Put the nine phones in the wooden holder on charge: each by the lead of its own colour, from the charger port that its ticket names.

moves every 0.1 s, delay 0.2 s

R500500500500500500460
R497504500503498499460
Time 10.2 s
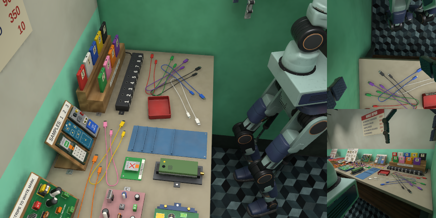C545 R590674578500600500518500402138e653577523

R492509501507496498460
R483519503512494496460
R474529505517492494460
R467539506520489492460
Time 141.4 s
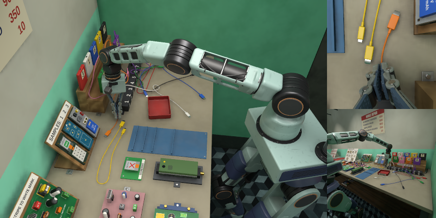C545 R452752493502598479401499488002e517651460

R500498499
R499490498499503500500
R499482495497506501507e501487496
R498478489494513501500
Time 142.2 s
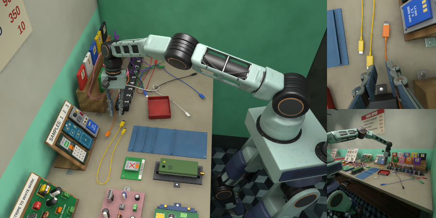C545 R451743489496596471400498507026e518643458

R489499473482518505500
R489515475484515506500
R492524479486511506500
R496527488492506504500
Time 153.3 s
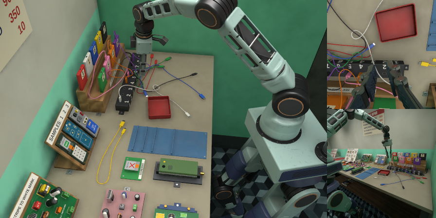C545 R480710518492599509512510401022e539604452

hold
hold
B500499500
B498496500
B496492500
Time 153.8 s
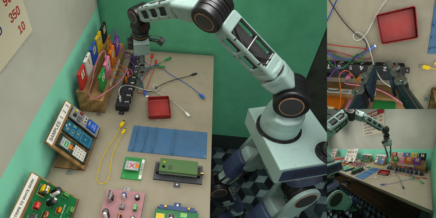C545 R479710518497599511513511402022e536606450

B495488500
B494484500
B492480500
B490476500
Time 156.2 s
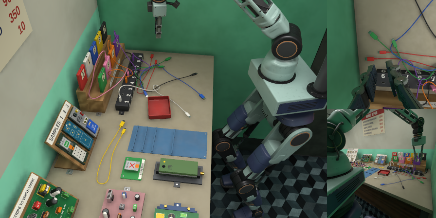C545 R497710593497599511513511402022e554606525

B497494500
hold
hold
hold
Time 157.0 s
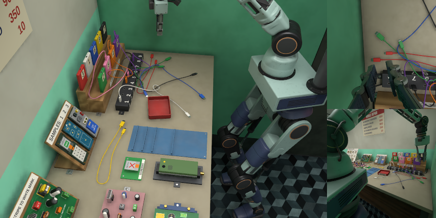C545 R498710598497599511513511402022e555606530

R499525488500499484500
R499535484500499479503
R499543479499499474500
R500549477499499472500
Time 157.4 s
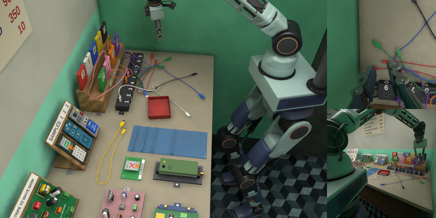C545 R498716595510599511515509402025e548614530

R501550481499499476500
R501546487499499483500
R500536494499500492500
R500526498500500497500
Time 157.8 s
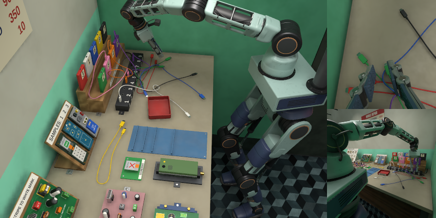C545 R498738585549587509519500402027e534645532

R500513500
hold
hold
hold
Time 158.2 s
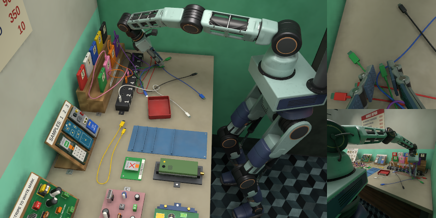C545 R498747584553584509519499402027e533661536

R500501500500500501493
R500503500
R499505499
R499506500
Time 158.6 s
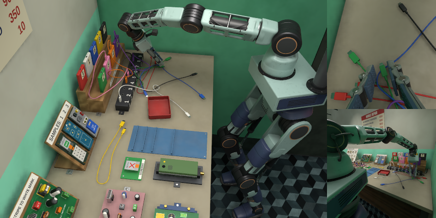C545 R498747584553585509519499402023e533660536

R500506500
R500506500
R500506500
R500506500
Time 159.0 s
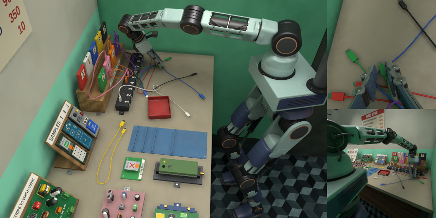C545 R498750584553585509519499402020e533661536

R500506500
R500506500
R500506500
R500500500
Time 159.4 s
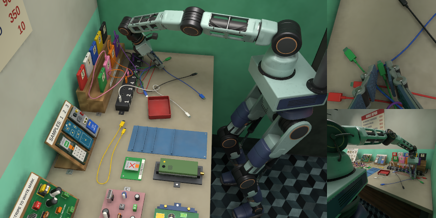C545 R498752584552585509519499402020e533663536

hold
hold
hold
hold
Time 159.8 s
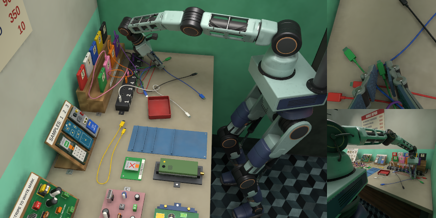C545 R498753584552585509519499402020e533664536

hold
hold
R500501500499501500500
R500501500499501500480
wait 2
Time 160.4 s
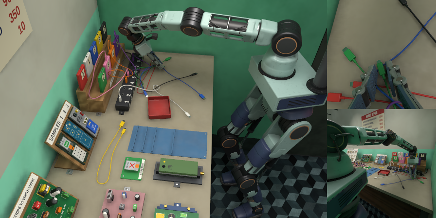C545 R498753584553585509518499402020e533664537

R500500500
hold
hold
hold
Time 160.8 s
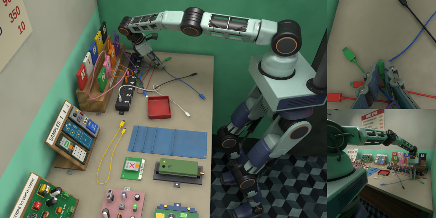C545 R498753584553585508518498402012e533665537

R500496500
R500490500
R500483500
R500480500
R500486500
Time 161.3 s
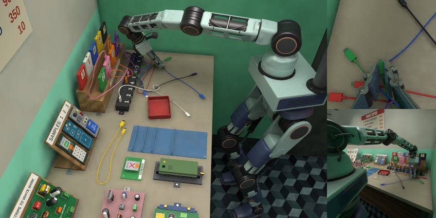C545 R498751584552585508518498402011e533663537

R501495500
hold
hold
R499488500500500502500
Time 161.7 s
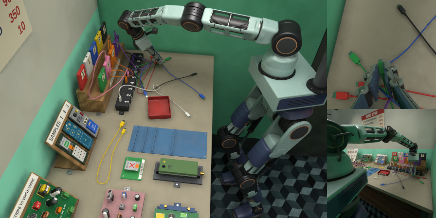C545 R498745584552585508518498402011e533658536

R497475499501501504500
R492462495503502510500
R488456491505504515500
R483451486506505519500
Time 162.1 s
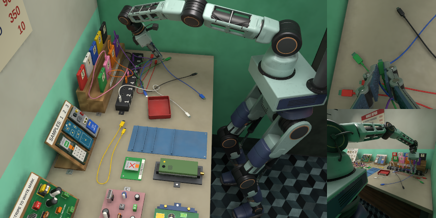C545 R497738584549587508517500401011e533652534

R480453483506506520500
R476457478505507522500
R474461472504507524500e529449467
R474468466502507526500
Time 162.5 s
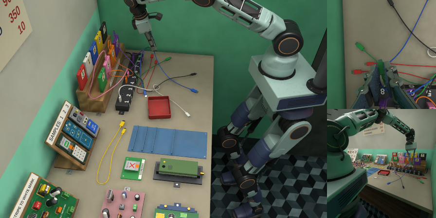C545 R489718577523596514507513401011e540624523

R472475460500506527500
R471482458498505527500
R470487456497503526500
R468490456497501525500
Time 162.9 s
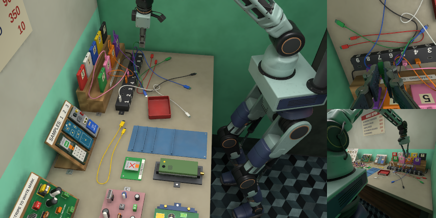C545 R477705562486598516492515402011e554604510

R466491457498500523500
R464491458498499521500
R463491459499498521500
R462492461500497520500
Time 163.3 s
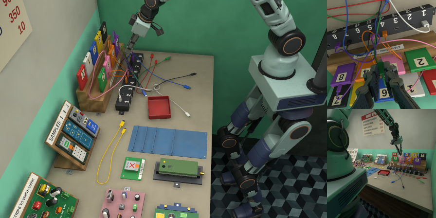C545 R463701543453587514485508401011e564595504

R462496463500497519500
R466505470500497516500
R472512478500497513500
R481516488500498509500
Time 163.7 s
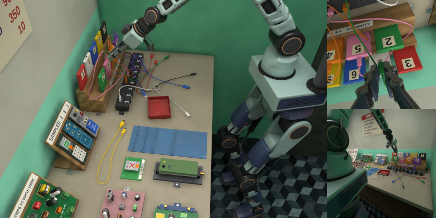C545 R447699527431571512487504401011e564594506

R490518496
R496513499
R498505501
R500501501499500500500
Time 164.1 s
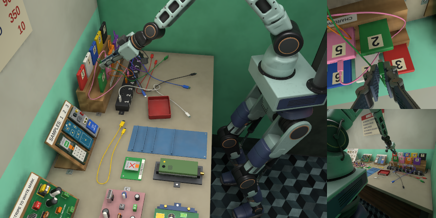C545 R441706523423563511488503401011e558600515

hold
hold
hold
R498502501
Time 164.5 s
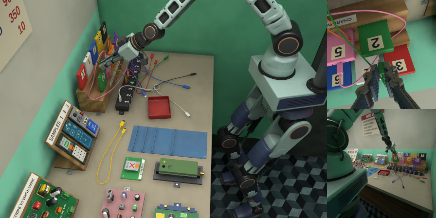C545 R440706523423563511488502401011e557601517

R497505502500500498500
R497506503499499497500
R497505503
R498504502499500499500
R499505501
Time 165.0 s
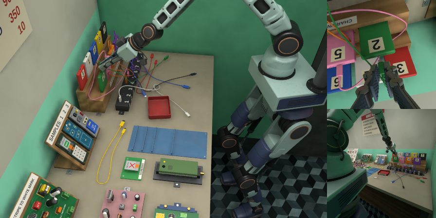C545 R439708523425565510489502401011e556602517

R500505500
R500504500
R500505500
R501508500
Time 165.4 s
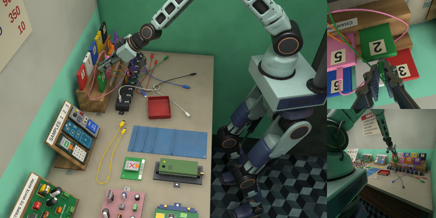C545 R439710524425566509489501401011e555603518

R501511500
R501515500
R501517500
R502517500
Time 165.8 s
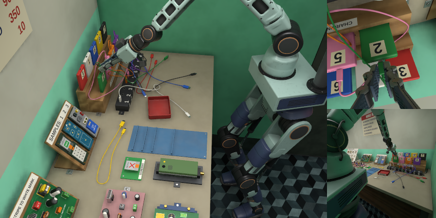C545 R439711524424564509489501401011e554604519

R502516500
R502517500
hold
hold
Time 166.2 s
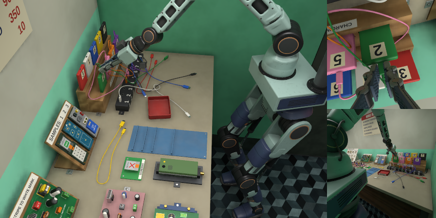C545 R439712524423563510489501401011e553605521

R502513500
R501509500
R500505500
R500502500
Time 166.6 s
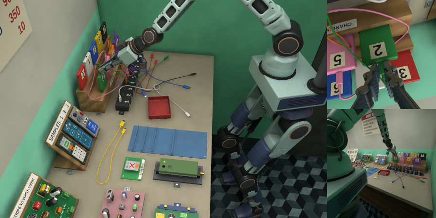C545 R439712524423563510489501401011e553605521

R500501500
hold
hold
R501500500500500499510
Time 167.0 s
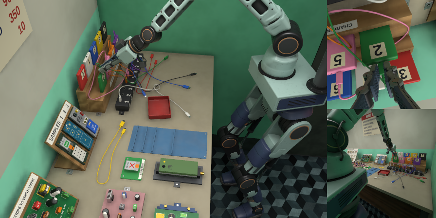C545 R439712524425565509489501401011e554604519

hold
R500500500500500500500
R499500500
R504496500
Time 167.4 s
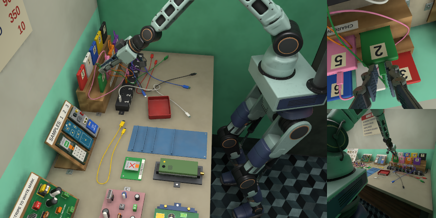C545 R439712524425566509489501401018e554604518

R511487499499500500500
R519481500496501498500
R524482502492502495500
R526490507486504491500
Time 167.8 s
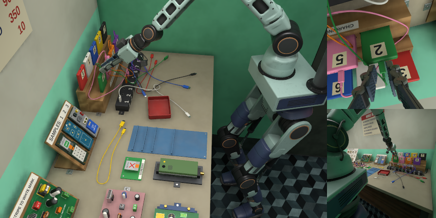C545 R441710524425566509489501401022e556602519

R527501512479505488500
R527511517475506485503e509500532
R529518520473508481500
R532522517474512477504
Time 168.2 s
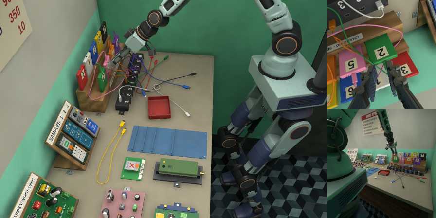C545 R452705526434575498483483403022e565595525

R534524515480515473500
R530528514486516470500
R520532515492516469500
R511538516495516468500
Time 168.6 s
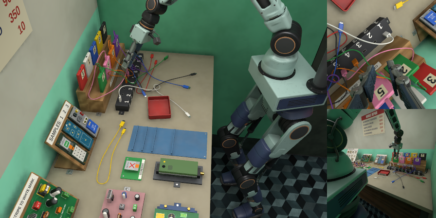C545 R466714533458588478457459419026e562599530

R506541516496515468500
R506542512498514471500
R508540505499512476500
R508532497500508483500
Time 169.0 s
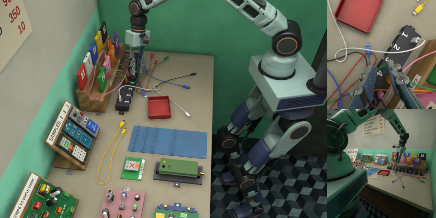C545 R472729540496596473425479437026e545618528

R508524492500504492500
R506514491500501498500
R503505495
hold
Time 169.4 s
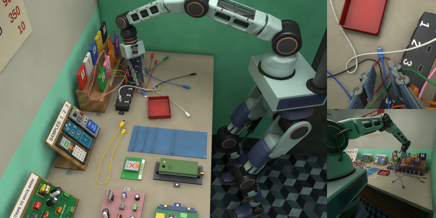C545 R475743540518594471415500447026e535639529

hold
hold
R500506498500501500495
R501512495499502500500
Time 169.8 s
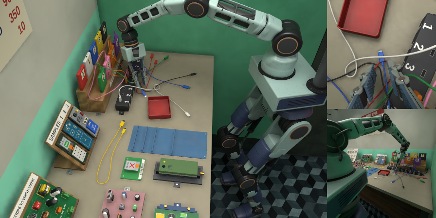C545 R476744539518594471415500447026e535639528

R503513491
R505511490500501500500
R506508489
R506506490
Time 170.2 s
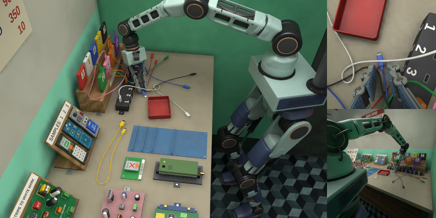C545 R477749536518594470414500449021e535640528

R503504494
R501501498
hold
hold
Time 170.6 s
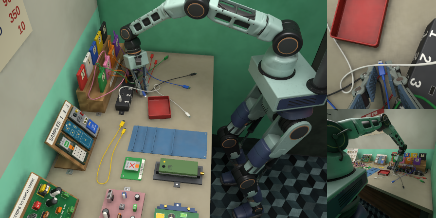C545 R479751533518594470414500449021e535638526

R500500500500500500490
R500500500500500500490
R500500500500500500491
R500500500500500500494
R500500500500500500494
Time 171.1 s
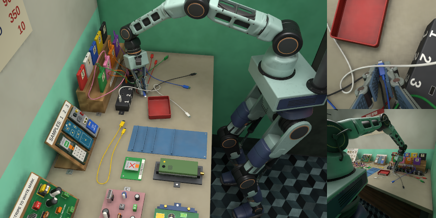C545 R479751533518594470414500449012e535638526

R500500500500500500494
R500499501
R499496503
R497490505
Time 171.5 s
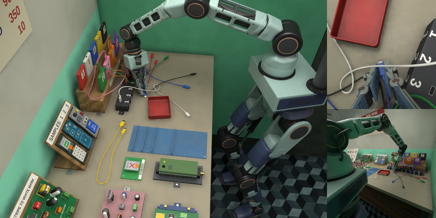C545 R479751533518594470414500449012e535638526

R494483508
R493480510
R496487507
hold
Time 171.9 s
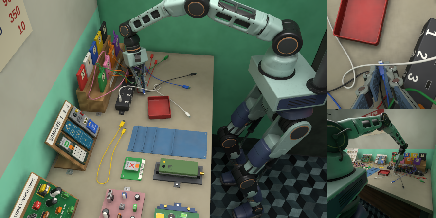C545 R478747535517594470414500449011e535637527

hold
hold
hold
hold
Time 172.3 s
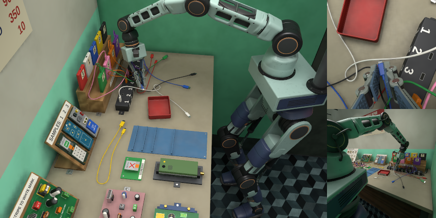C545 R477744537517594470414500449011e536637528

hold
R497491505500499501500
R492480510501498503500
R488469514503494509500
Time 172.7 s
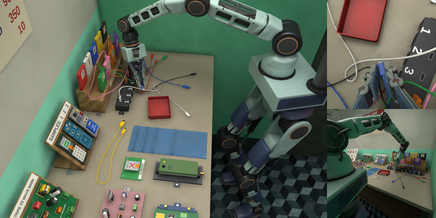C545 R477744537518594470414500449011e536637528

R486462515505489514500
R484457514508485518500
R482457512510484520500
R480457511511483520500
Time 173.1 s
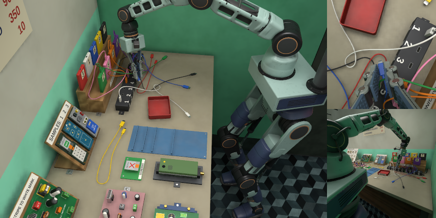C545 R472732542508596475419492441011e539628528

R479458511511483520500
R476460512511484521500
R473462513511485522500
R469465513511485522500
